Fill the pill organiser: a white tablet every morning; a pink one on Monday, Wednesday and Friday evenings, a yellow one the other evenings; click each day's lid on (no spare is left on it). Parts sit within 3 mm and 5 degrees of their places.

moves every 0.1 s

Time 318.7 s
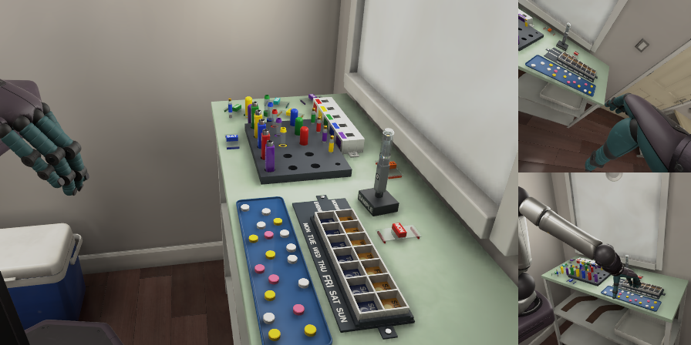C531 R431570363500600500600500493096t515488623i521606624m504606625r487607622l472604602e366471426

R499500500
R502495507501498497500
R506488516502494494500
R509482525503490489500
R511480528504487486500
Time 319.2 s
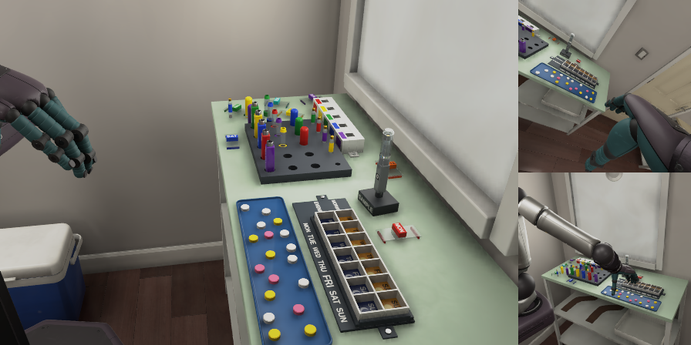C531 R433566368507600502600493499096t515488623i521606624m504606625r487607622l472604602e365471428

R511480529505486483500
R511480528507485483500
R511480528508484482500
R511480527509484483500
R511480527509484483500
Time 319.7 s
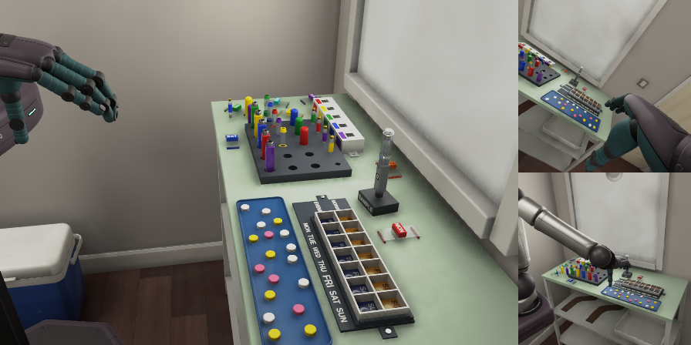C531 R438559379527595515594471517096t515488623i521606624m504606625r487607622l472604602e364470428

R512480527510484483500
R512480527511484483500
R512481526512484484500
R512481526511485486500
R512480527510486488500
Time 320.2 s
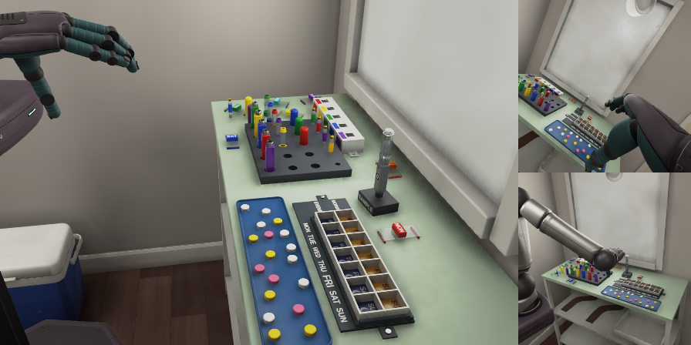C531 R444551390541585534580449530096t515488623i521606624m504606625r487607622l472604602e365472423

R510483523508490491500
R507489516
R503495508503497497500
R501498504
hold
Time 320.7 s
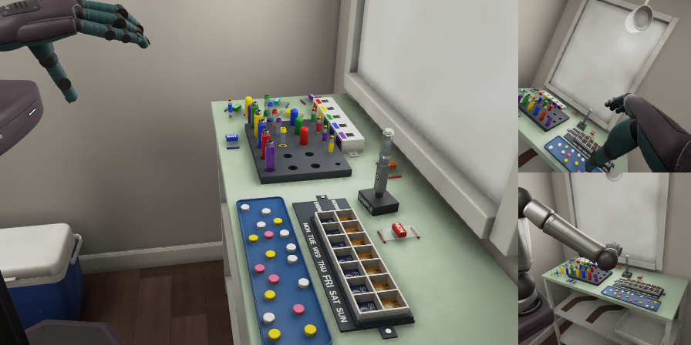C531 R446547395543580542574442533096t515488623i521606624m504606625r487607622l472604602e366472421

hold
hold
R499500500
hold
hold
R498499500
hold
hold
R499500500
R499500500
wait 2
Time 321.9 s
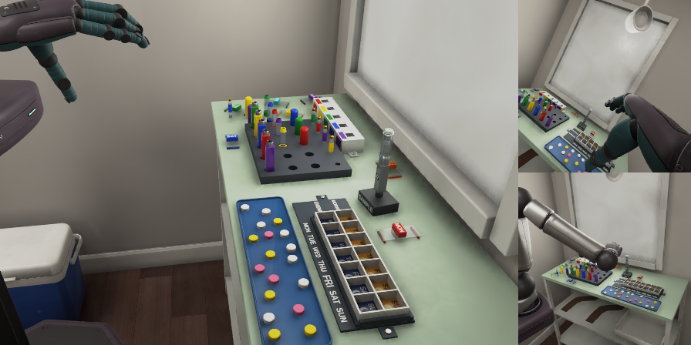C531 R446547395544579542574442533096t515488623i521606624m504606625r487607622l472604602e366472421

B503502500
B511508500
B522516500
B533524499
B542531499
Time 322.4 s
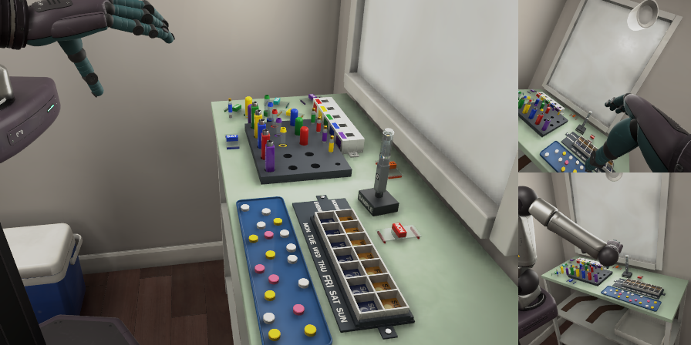C531 R456547402544579542574442533096t515488623i521606624m504606625r487607622l472604602e375472427

B549535499
B552537499
B552538499
B550536499
B545533499
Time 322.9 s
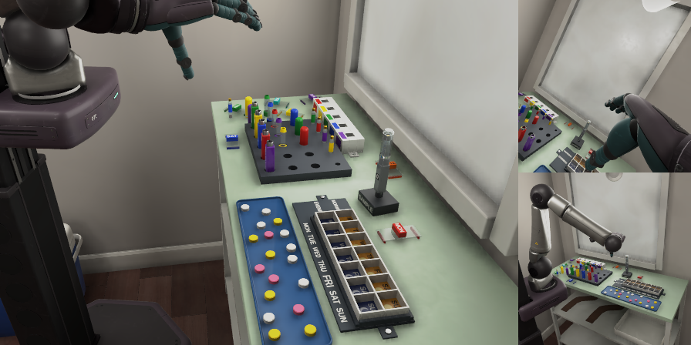C531 R485547419544580542575442532096t515488623i521606624m504606625r487607622l472604602e403472444

B538528499
B529521499
B519513500
hold
hold
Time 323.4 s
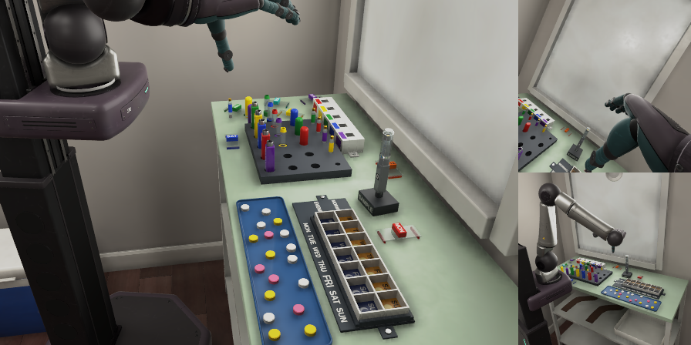C531 R497547426544580542575442532096t515488623i521606624m504606625r487607622l472604602e417472453

hold
Rm500499500 B501501500
Ri498500500m500485500r500492501l500499501
Ri496500500m500453485r500462496l502480507
Ri495500500m501444465r502437471l505448499
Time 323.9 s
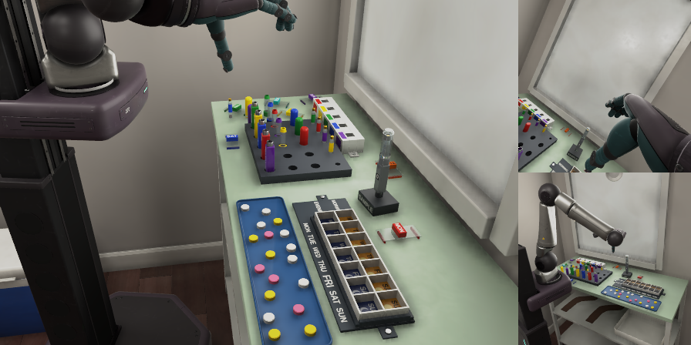C531 R497547426544580542575442532087t515488623i518605624m504574619r487583622l473593607e417472452

Rm502456453r502445450l507437472
Ri498500500m502481463r502471451l505457452
Rr501494471
hold
Rr501501497
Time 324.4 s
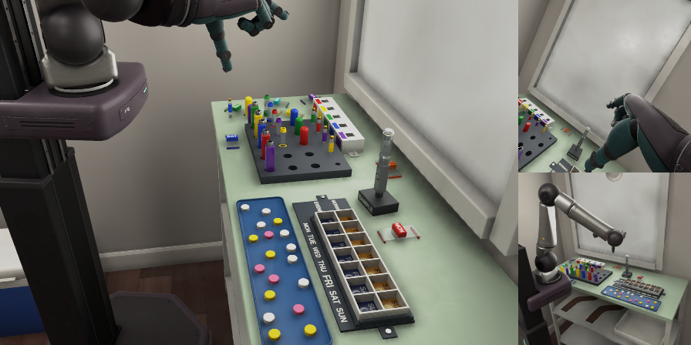C531 R496547426544579542575442532072t515488623i516605624m506544575r490540567l478539562e417472452

R500506502t500511501i499489501m500500499r500501498l501500498
R500517504
R502533508498499502500t500513501i500487501
R504549512495497505500t500510497i500487490l500500499
R505561515492496508500t500512490i500487486
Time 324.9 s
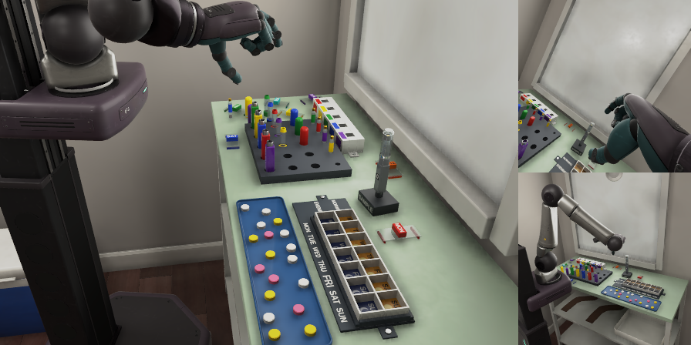C531 R497558428541582541576445535045t515504623i515585621m506544574r490540566l479539560e419473449

R505568517489495509500t501513483i501489483
R505570518488494510500t501509485i502491490
R505571518487493511500t501511491i502490496
R506571518486493511500t500511496i501490499
R506571518486493511500t501510499i500495500
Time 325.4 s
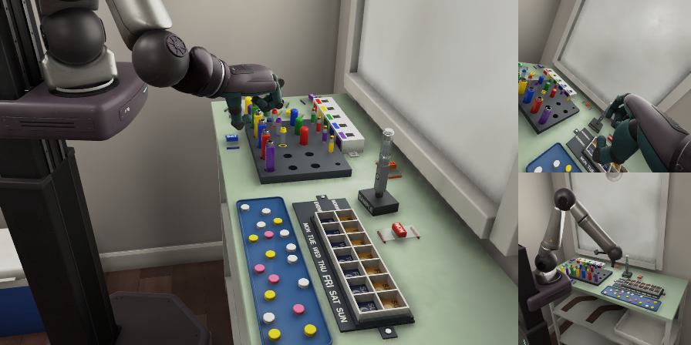C531 R499585434526592530579462549019t517522607i517569608m506544574r490540566l479539560e428478440

R506571518486494510500t500502499i500496500
R505571518486494510500t500499500
R505571519486494510500t500498500
R505571519485493510500t500503500
R505571518486494509500t500501500i500499500
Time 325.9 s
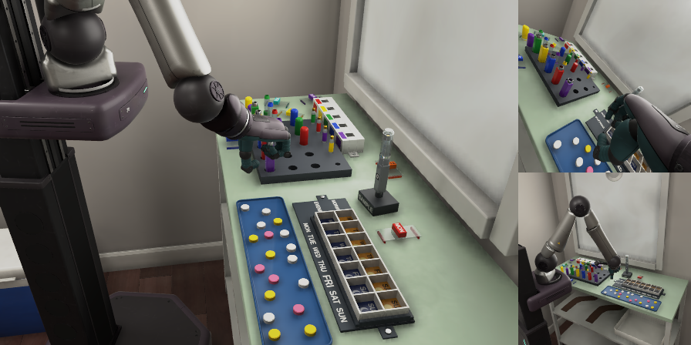C531 R502614441511598514578483561016t517525606i517567608m506544574r490540566l479539560e441487432

R504572516487494508500t500505499i501495498m500500498r500500499l500500499
R502566512490496506500t500501499i500498499m500500499r501500500l501500500
R500557508t501505498i501495498m500500498r500500498l500500498e529539479
R499541504t500500501i499503501m500500502r500500501l500500501
R499524502
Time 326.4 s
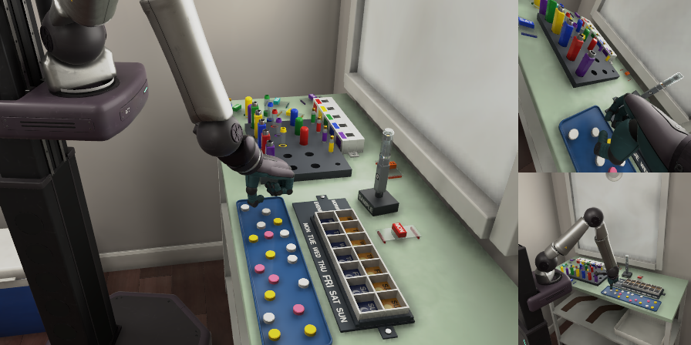C531 R502636444504600504576494565011t517528606i518564607m506543573r490540565l478539559e455502424

Rm500500502
hold
R499501501
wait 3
R499500500
R499502499
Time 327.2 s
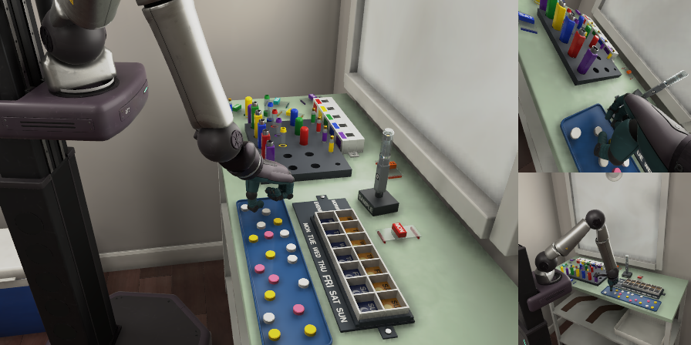C531 R502638444504600504576495565013t517527607i517567608m506543574r490540566l478539560e456504423

R500504498
R500506498
R500507498
R500507498
R500507498
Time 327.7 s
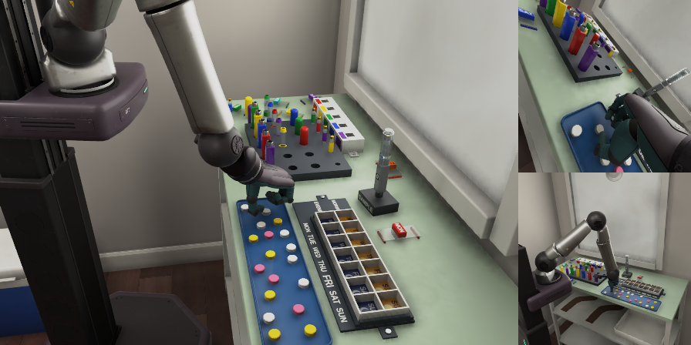C531 R503641443504600504576495565013t517527607i517567608m506543574r490540566l478539560e456506422

R499507498
R499507499
R499507500
R499507500
R499507500
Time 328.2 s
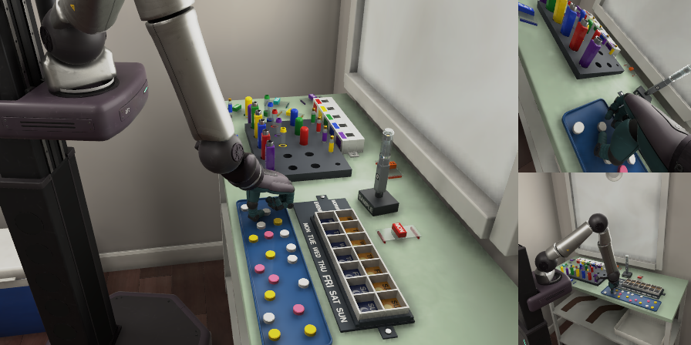C531 R503644443504600504576494565013t517527607i517567608m506543574r490540566l478539560e457509420

R499507500
R499507500
R499499500
Rt501499501
R500498501t501499502
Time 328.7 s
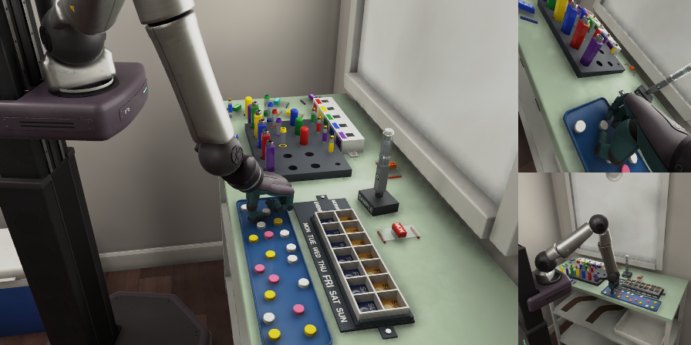C531 R503644443504600503576495565013t517528606i517567608m506543574r490540566l478539560e457510419

hold
hold
hold
R499498501500499500500
R498497501
hold
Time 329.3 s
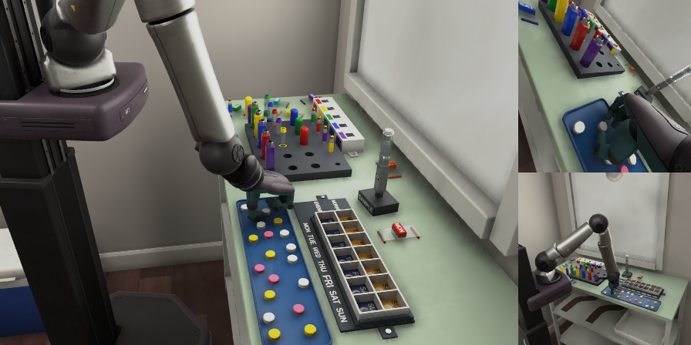C531 R503644443504600504575495566013t518527607i517567608m506543574r490540566l478539560e457509420

hold
Rt500500499
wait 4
R500499501
hold
hold
Rt500505500i501495500
hold
Ri501495500
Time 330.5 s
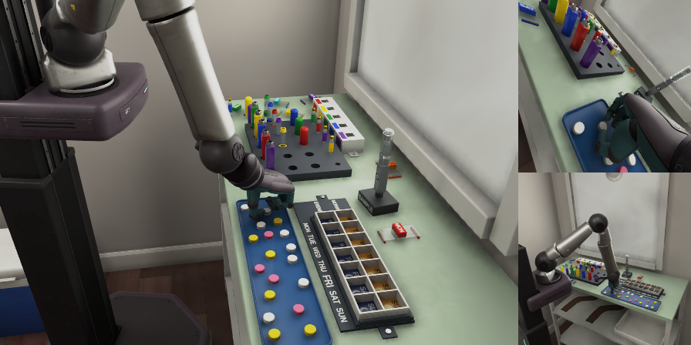C531 R503643443504600504575495566007t518531606i518563608m506543574r490540566l478539560e457509420

Ri500495500
Ri500495500
Rt500497500i501495500
Rt500499500i500499499l501500499
Rt500502499i500498498m500500497r500500497l501500497
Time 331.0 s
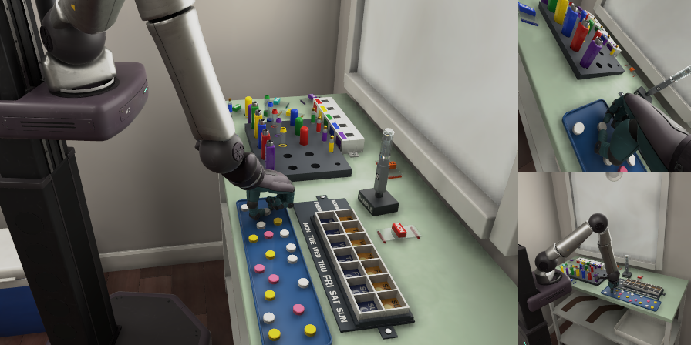C531 R503643443504600504575495566006t518530606i518559608m506543574r490540566l479539560e457509420

Ri500500499
Rt500503499i500497499m500500497r500500497
Rm500500497r500500497l500500497
Rm500500497r500500497
Rm500500497
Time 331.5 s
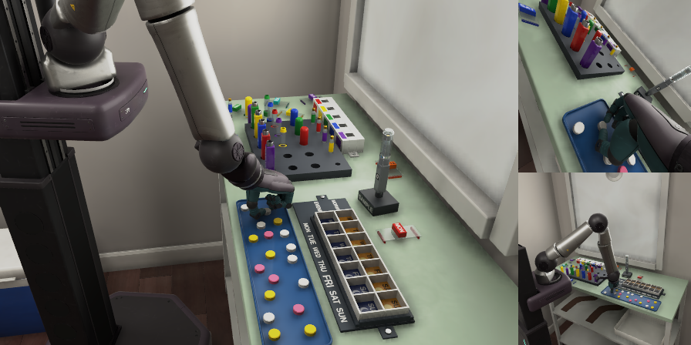C531 R503643443504600504575495566004t518532606i518560608m506543569r490540561l479539555e457509420

Rm500500497r500501498l500501498
R499494501499501499500
R499483501499504499500
R502475500498509498500
R506473499496515497500
R510477499495520497500e496476522
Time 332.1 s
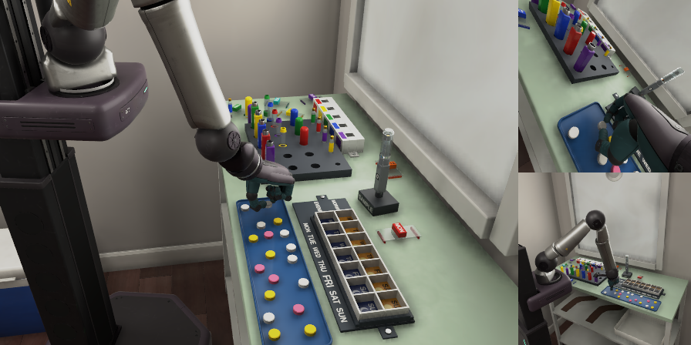C531 R504638443506600501580494560004t518532606i518560608m506543567r490541559l478540554e453504421

R512481498494523497500e520475552
R518486497494525497500e540479578
R523490495492527496500e546487589
R528493493491529496500e543496590
R532496491489532497500e539504595
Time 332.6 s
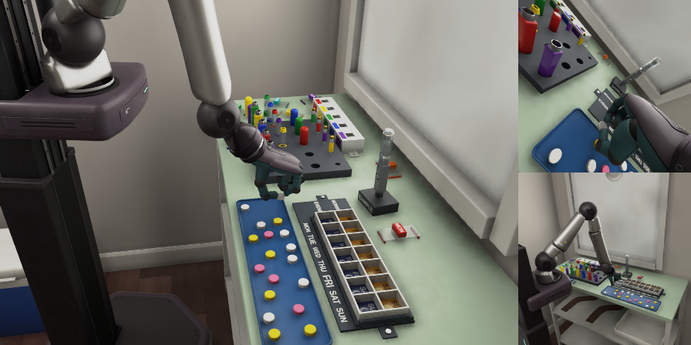C531 R511633442508599491595495531004t518532606i518560608m506543567r490541559l478540554e465497446

R536497491489535497500e535512603
R536498492489534498500e530521609
R533499494490532499500e524533619
R532498494490530500500e516544622
R535497494489532501500e508555618
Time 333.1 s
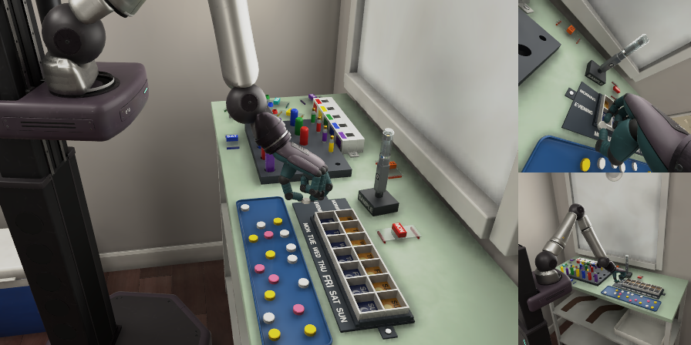C531 R523633438501597476599496489004t518532606i518560608m506543567r490541559l478540554e477505486

R541497493488536501500e503557598
R546501492488537502500
R547507491489536503500
R537513492491526503500e514540511
R523516494494516502500e513530500
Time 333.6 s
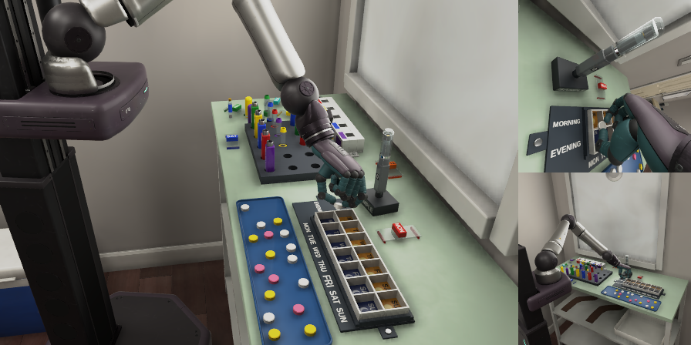C531 R539634435484593467585496448004t518532606i518560608m506543567r490541559l478540554e480524510

R511514496
hold
hold
hold
hold
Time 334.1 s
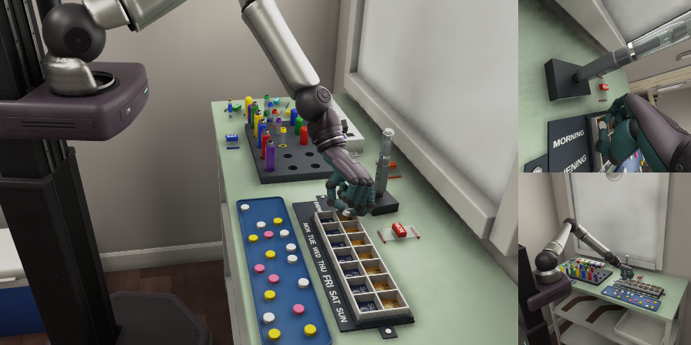C531 R541638434481592465582495442004t518532606i518560608m506543567r490541559l478540554e482528509

hold
R499500499t500500499
hold
Rm500500501r500500501l500500501
hold
hold
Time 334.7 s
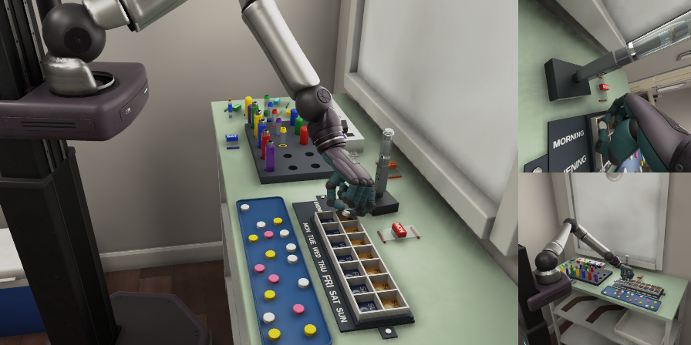C531 R541638434481592465582495443005t518532606i518559608m506543567r490541560l478540554e482528509

hold
hold
R499500498
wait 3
Rt500501500i501497498
Rt500501500i500499499
Rt500499500i500501500
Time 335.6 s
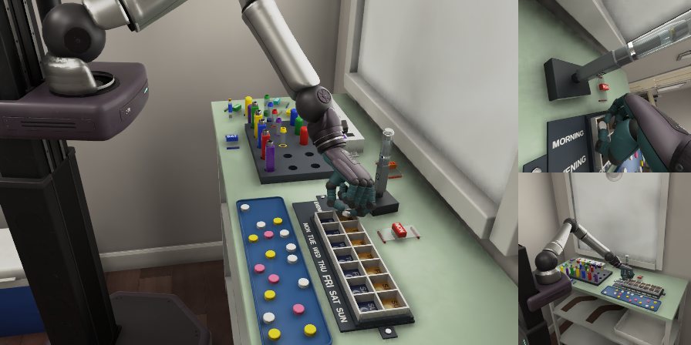C531 R542638433481592465582495443005t518532606i518559608m506543568r490541560l478540555e482528509

Rt500496501i500503500
Rt500494501i500505500
R498500499t499494500i499505500
R498500499t500496500
Rt500497500
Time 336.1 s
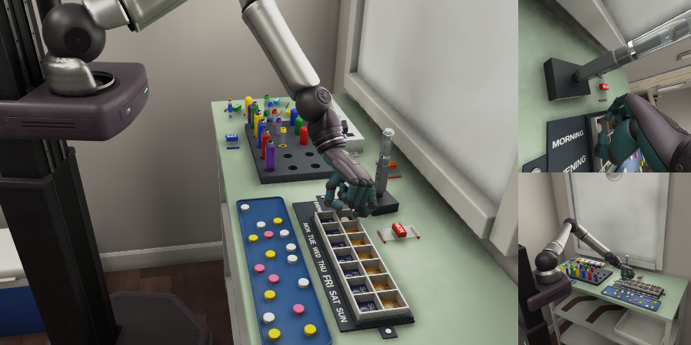C531 R541638433481592465582495443013t517526606i517565608m506543568r490541560l478540555e482528509

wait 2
R499498499t500498501
R499493499e499491495
R498488499e498484491
R489486498501502499500t501502500i500502500m500500502r500500502l500500501e495480493
R477488498503504497500m500500504r500499503l500500502e492480498
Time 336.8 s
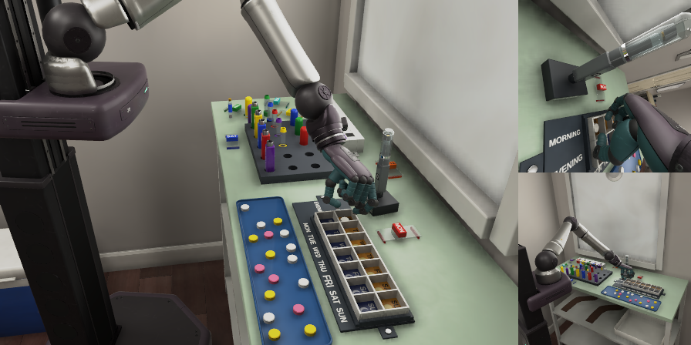C531 R541635433481592465581495442015t517524607i517566608m506543568r490541561l478540555e482525507

R464492497508512493500t500503500i500501500m500500505r500499504l500500502e491479498
R455495495514521487500m500500504e490476496
R450497494517528483500m500500503r500500502l500500502e491480497
R447499493518531479500r500500502
R446499494517533477500l501499503
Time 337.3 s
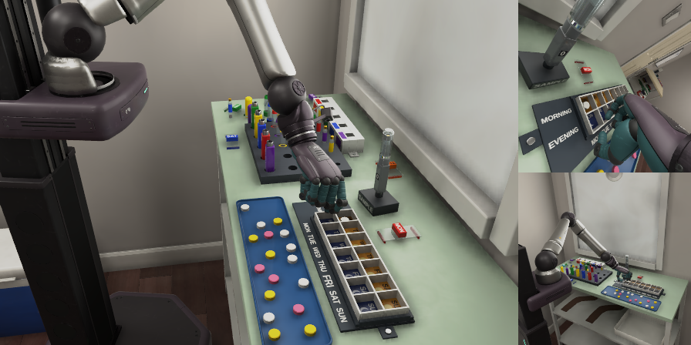C531 R525634432491598484563494423013t517527607i517567608m506543574r490540565l478540558e478517508

R445500495515533476500l501499502e490513531
R445500496513534474500e489529543
R446502497511533474500e487546552
R449510497508531474500e485565557
R454520497506527477500e484578554
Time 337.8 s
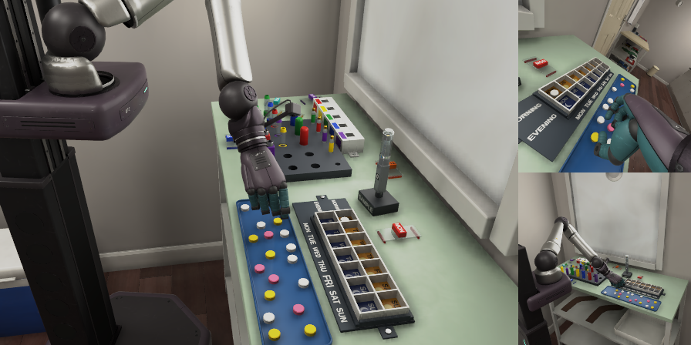C531 R506635432521598499522494403013t517527607i517567608m506543574r490540566l479539560e474529524

R467525497503519483500e485576542
R480524497e488562528
R491517498e491541516
R496510498e494525509
R498505499500501500500e496512505
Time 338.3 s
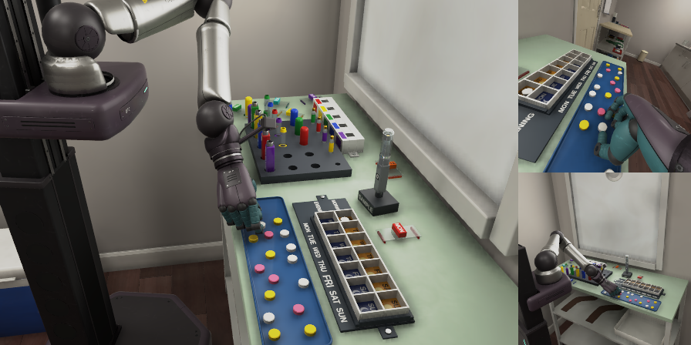C531 R498643432535594497505495400013t517527607i517567608m506543574r490540566l479539560e469552536

Re498505502
hold
hold
hold
Rt500504500i500495500
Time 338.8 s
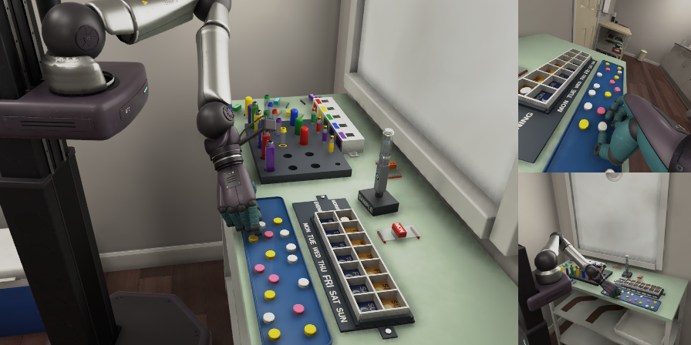C531 R498643432535594497504495400012t517528607i517567608m506543574r490540566l479539560e469553536

R500499500t500505500e498503501
Ri500495500e498503501
Ri501495500
Ri501495500
Rt501501500i501495500
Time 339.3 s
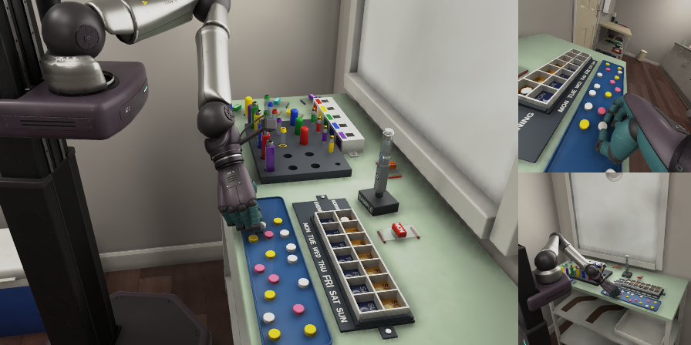C531 R498643432535594497504495400005t517532607i518560609m506543574r490540566l479539560e468554537

Rt500499499i500499499
R499498500t500501498i500498498m500500497r500500497l500500498
R500487499500498501500e498491502
R504475498500494503500t500504499i500496499m500500497l500500497e500479499
R520468495499484508500m500500497r500500497
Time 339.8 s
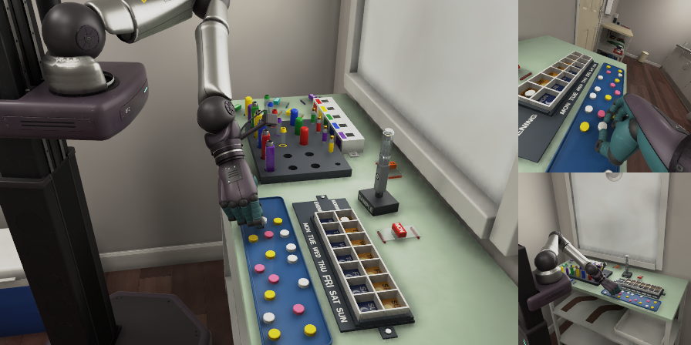C531 R499639432533594498508495400005t517532606i518559608m507543571r490540563l479539557e468552537

R539469492497474514500m500500497l501500498
R557477489495465519500i501496498m500500497r500500497l501501498
R568486487492461521500m500500497r500501498l500501498e527484465
R572492487489459520500e526497467
R573497487487459519500e524508470
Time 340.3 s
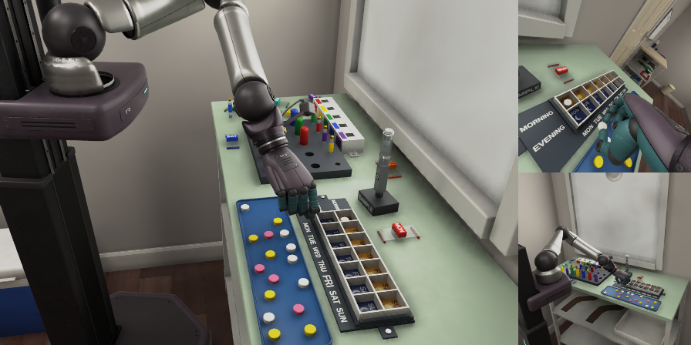C531 R521633428509600499553495415004t517532607i518559609m507543567r491541560l479540554e476543527

R572502488486461516500m500501500r499501499l500500499e522521473
R568509490487466513500e520529475
R551515492490476509500e515530481
R531519495e510526487
R514516498
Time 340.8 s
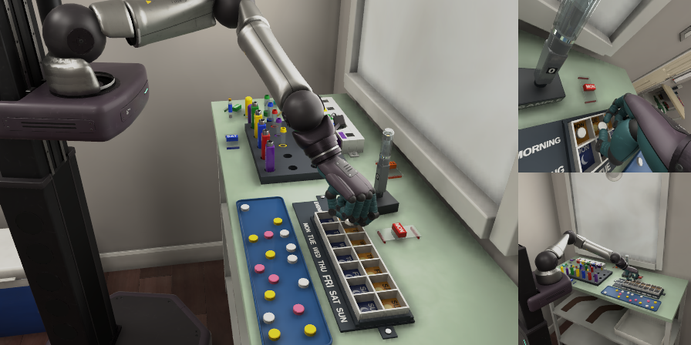C531 R542637424496599486580495441005t517532607i518559609m507544567r490541559l478540554e483552518

hold
R501505500
R500502499
hold
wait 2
Rt501502499
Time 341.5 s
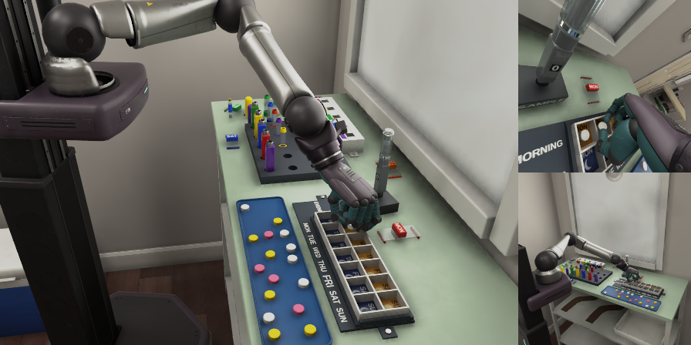C531 R543639424496599486581495441005t517532607i518559609m507544567r490541559l478540554e483554517

Rt500501499i500499499
Rt500499500i500501500
Rt500496501i500503500
Rt500494501i500505500
Rt500492500i499507499m500499503r500500502l500500502
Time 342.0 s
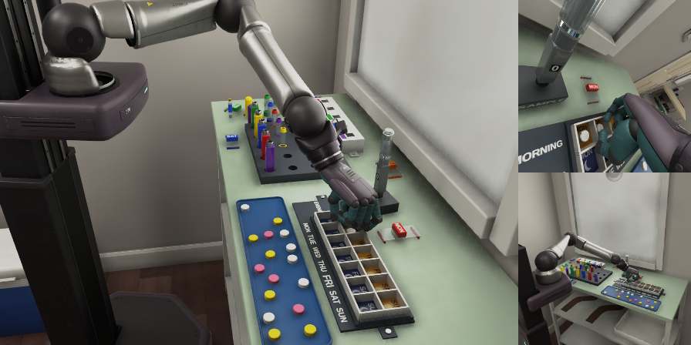C531 R543639424496599486581495441008t517530607i518562609m507544567r490541559l478540554e483554517

Rt500493500m500499505r500498503
Rt500494500m500500506r500498504
Rt501495501m500500504l500500502
Rt501498501m500500503r500501504l501499504
R498498501t501500500i500498499m500500501r500501502l501499503
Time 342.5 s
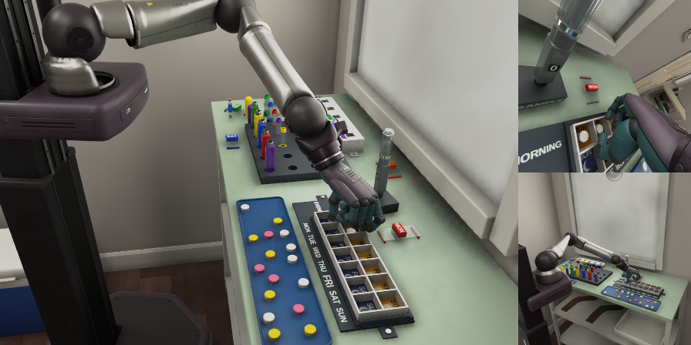C531 R543639424496599486581495441014t517526606i517567608m507543573r490539564l478540557e483554517

R498492501t500501500i500497499m500500497r500501499l501500500
R497487501t501501500r500500497l501500497
R490484500501500499500i500498500m500500497
R478487499503501498500i500502501m500500503r500500502l500500502
R460492498510505493500r500500502l500499503e496494506
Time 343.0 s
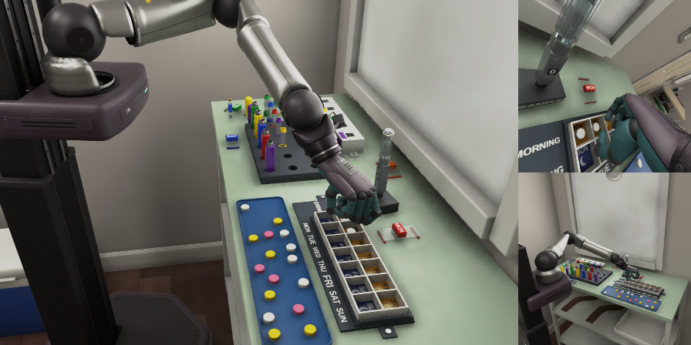C531 R541635424497599487581495441011t517528606i518564607m507543571r490540563l479540556e483551518

R444496497517509487500r500500502e499498501
R433498497522513481500r500500502e502500497
R430501497523514478500e507503488
R436511497521513479500e511513483
R447521497517511482500e513524479
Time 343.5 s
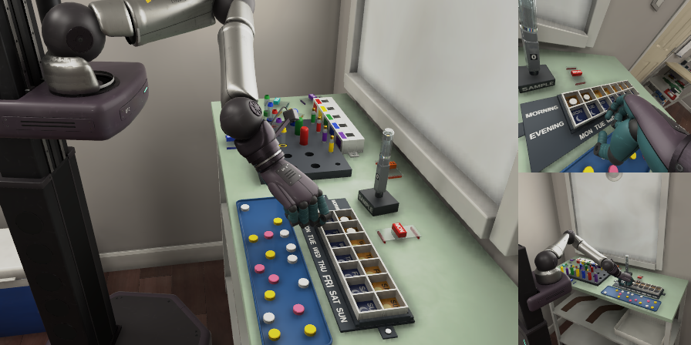C531 R518635425518598511569495428012t518528606i518567608m507544574r490540566l479539559e483552517

R464525497511507488500
R480524498
R491515499
R496509499
hold
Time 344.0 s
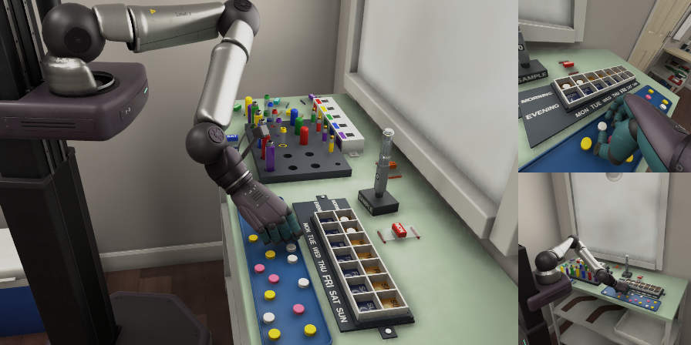C531 R510643425529594518564495424012t518528606i518567608m507544574r490540566l479539559e486560512

hold
hold
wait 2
R500500500t500504500i500495500
hold
Ri500495500
